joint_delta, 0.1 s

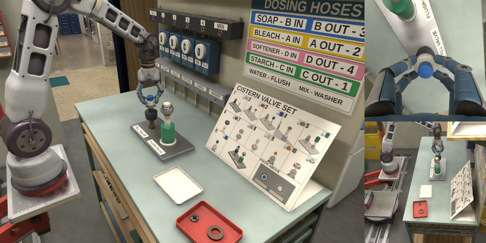R joints -11 17 108 0 56 -146, 776 96 168, 0 0 -100, -92 39 0, 31, tips 19 -23 146, 18 25 146, -18 23 146, -18 -23 146. Torso joints 386. Camera 350 -830 621, 47 73 -49, 84 -54 0

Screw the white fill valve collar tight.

R500500500501501809485t500510497i500485496m500488496r500512496
